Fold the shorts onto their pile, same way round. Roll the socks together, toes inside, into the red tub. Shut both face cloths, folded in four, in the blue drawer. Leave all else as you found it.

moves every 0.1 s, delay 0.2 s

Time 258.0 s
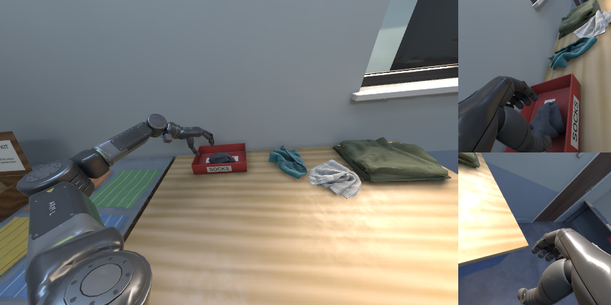C533 R667591237514598510579482559063t515508624i521586625m504586625r488586622l472588610e610566146 L462585397529594516416533456062t515492625i521415626m504415625r487414621l473412610e394554314 E544526

L498489487
L501497497
hold
hold
hold
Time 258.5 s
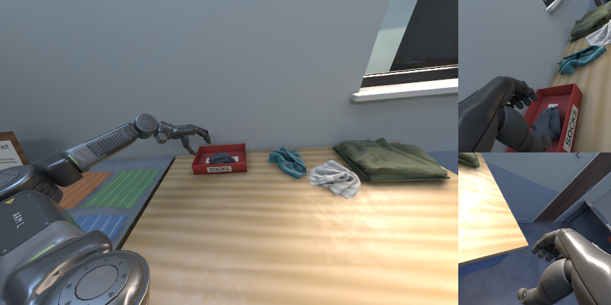C533 R667592237514598510579482559063t515508624i521586625m504586625r488586622l472588610e610566147 L461578390531593521423537448062t515492625i521415626m504415625r487414621l473412610e387548303 E544526

hold
L502507510500504501500t500497500i500504500m500505500r500505500l500503500
L503514521499508502500
L505519527498511503500t500496500i500504500m500505500r500505500l500503499
L504519528499511504500t500497500i500504500r500503500l500502499
L504518527499511504500t500497500l500502500
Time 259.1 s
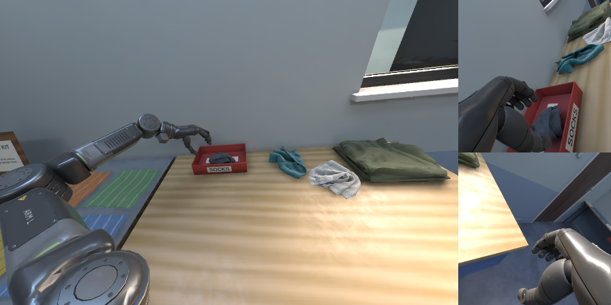C532 R667592237514598511579482559063t515508624i521586625m504586625r488586622l472588610e610566147 L461581394531593519420536453057t515490625i521417626m504418625r487418622l473415610e390551309 E544526

L504518527499510504500t500495499i500503499m500502499
L505518527499510504500t500499500i500501500m500501500
L504518527499510504500l500501500
L504516524499510503500t500501500i500499500m500499500
L503515523499509503500
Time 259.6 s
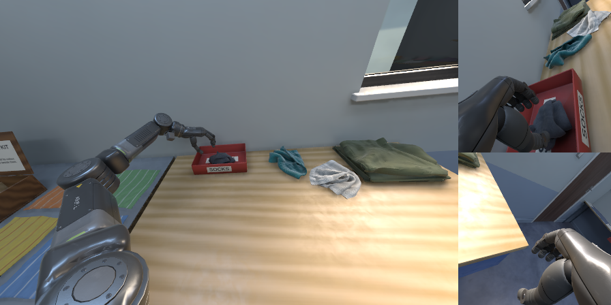C533 R667592237514598510579482559063t515508624i521586625m504586625r488586622l472588610e610566147 L463591408528596510410529468048t515484624i521422625m504422625r487420622l473418610e405560325 E544526

L502515516499506503500
L501515507500503502500
L499516501
L498516499
L499517499
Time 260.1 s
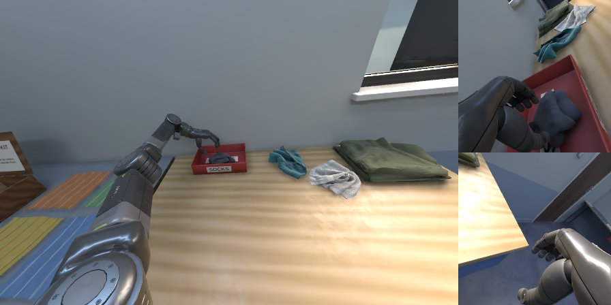C533 R667592237514598510579483559063t515508624i521586625m504586625r488586622l472588610e609566146 L465600417524597505405525480050t515485624i521421625m504421625r487420622l473419609e426564337 E544526

L500517499
L500517499
L500517499
L502512499500500499500t500498500i500501500r500504500l500504500
L508505499t500493499i500503500m500501500r500506500l500505500
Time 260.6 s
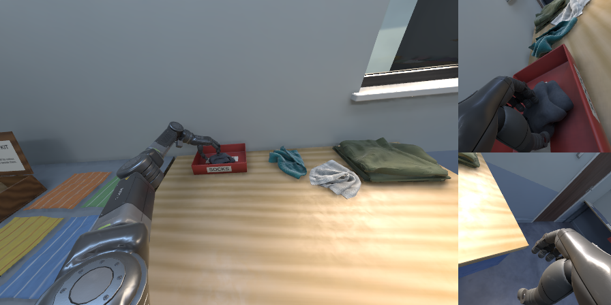C533 R667592237514598510579482559063t515508624i521586625m504586625r488586622l472588610e610566146 L465610417524597505405525480050t515485624i521421625m504421625r487420622l473419609e427569337 E544526

L512500499500500499500t500498500i500501500m500500501r500503500l500503500
L514499499500500499500t500494499i500503500m500502500r500503500l500503500
L513499499501500498500t500494500i500504500m500503500r500503500l500503500
L513499499t500495500i500503500
L513498498t500498500i500502500m500502500r500503500l500503500
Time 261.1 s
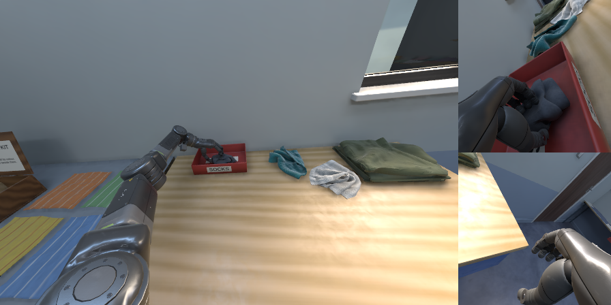C533 R667592237514598510579482559063t515508624i521586625m504586625r488586622l472588610e610566146 L469613417526597505406526480044t515481624i521423625m504421625r487425622l473423609e428570337 E544526

L514498498500500499500i500502500m500502500r500503500l500504500
L514499499500500498500i500501500r500503500
L514499499t500501500
L513499499501500498500m500501500r500502500
L513498499l500501500
